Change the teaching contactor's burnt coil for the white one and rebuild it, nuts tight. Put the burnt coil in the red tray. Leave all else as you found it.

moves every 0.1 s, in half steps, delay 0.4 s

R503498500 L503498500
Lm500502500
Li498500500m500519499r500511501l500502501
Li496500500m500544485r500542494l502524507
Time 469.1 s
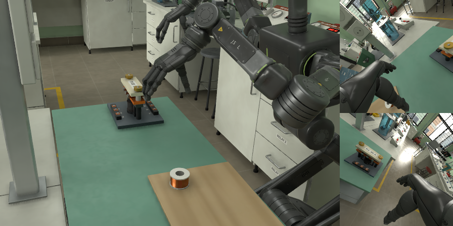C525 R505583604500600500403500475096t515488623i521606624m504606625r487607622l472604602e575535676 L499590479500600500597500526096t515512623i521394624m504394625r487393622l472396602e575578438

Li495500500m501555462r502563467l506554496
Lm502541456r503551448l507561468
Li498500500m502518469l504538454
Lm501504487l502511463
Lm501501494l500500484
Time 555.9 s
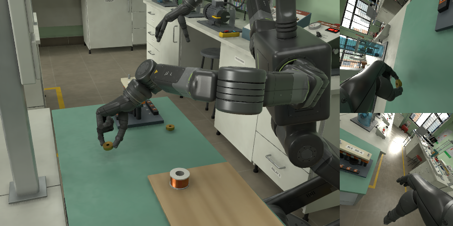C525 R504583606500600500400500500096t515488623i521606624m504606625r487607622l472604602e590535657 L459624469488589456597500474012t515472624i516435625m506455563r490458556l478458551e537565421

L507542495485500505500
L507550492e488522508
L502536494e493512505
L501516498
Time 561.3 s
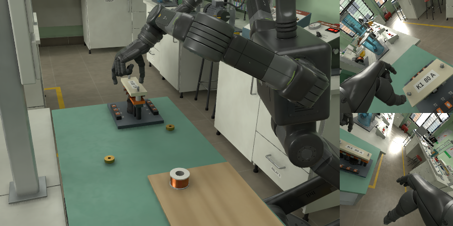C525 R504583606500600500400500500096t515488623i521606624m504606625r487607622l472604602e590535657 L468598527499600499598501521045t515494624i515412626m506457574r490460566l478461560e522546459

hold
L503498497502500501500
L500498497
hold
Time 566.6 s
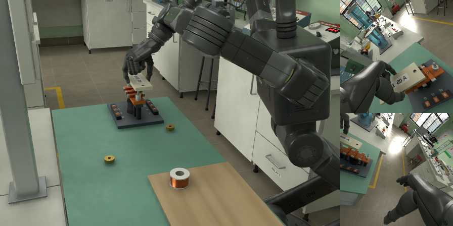C525 R504583606500600500400500500096t515488623i521606624m504606625r487607622l472604602e590535657 L476598527499600500594501533033t515486624i515420625m506455563r490458556l478459551e523544458

L526558430e525540434
L518584452e510542458
L513598466
L511598475
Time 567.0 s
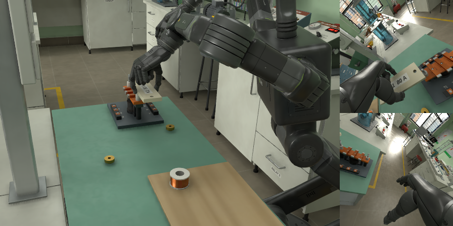C525 R504583606500600500400500500096t515488623i521606624m504606625r487607622l472604602e589535657 L484601504499600500595501533033t515486624i515420625m506455563r490458556l478459551e534547434

L509590484
L506576490e488538495
L504554495e490524499
L504530498e494510500
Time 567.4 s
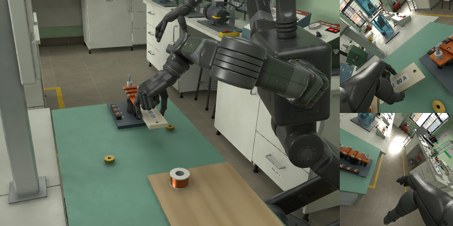C525 R504583606500600500400500500096t515488623i521606624m504606625r487607622l472604602e589536657 L488616494499600500595501533033t515486624i515420625m506455563r490458556l478459551e535554428

L503510500500500500500
hold
hold
hold
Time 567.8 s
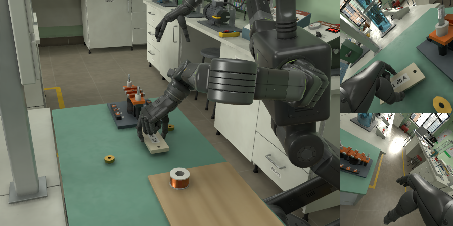C525 R504583606500600500400500500096t515488623i521606624m504606625r487607622l472604602e590536657 L489634492499600500595501533033t515486624i515420625m506455563r490458556l478459551e533563427

L501500498t500490499i501510499
L501502498t500499500i500500501
Lt500501500i500499500
Lt500502500i500499500
L501502498t500502500i500498500
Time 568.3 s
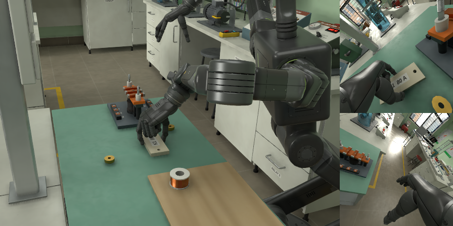C525 R504583606500600500400500500096t515488623i521606624m504606625r487607622l472604602e589535657 L489634492500600500595500533033t515486624i515420625m506455563r490458556l478459551e533563427

L501498498t500503500i500498500
L502486501t500508500i500492500m500501504r500500503l500500502
L499466504t500498500i500502500m500501511r500502510l501502509
L493436520500502500500t500489500i500510500
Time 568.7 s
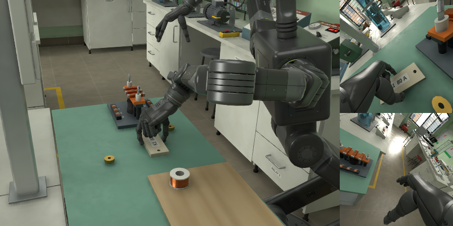C525 R504583606500600500400500500096t515488623i521606624m504606625r487607622l472604602e589535657 L489634492499600500595501533036t515487624i515418626m506455563r490458556l478459551e532563427

L488414538500506500500i500510500
L484406552500508500500t500489500i500510500e491450537
L480404560500508500500t500496500i500507500e489446546
L480408562500508500500i500507500e487450555
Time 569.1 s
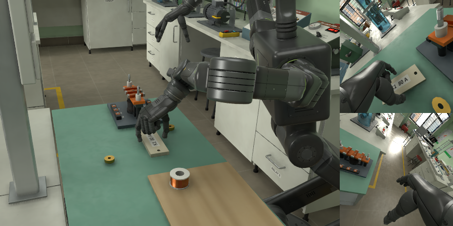C525 R504583606500600500400500500096t515488623i521606624m504606625r487607622l472604602e589535657 L488630493500600500595500533039t515490625i515416626m506457570r490459562l479460556e533562427

L479414567500508500500t500497500e485458556
L474434578502510501500t501493499i501508498r500500499l500500499e478468568
L468454592502512501500t500497500i500501500r501500500l500501500e470480580
L464474599500512500500i500499500e466490587
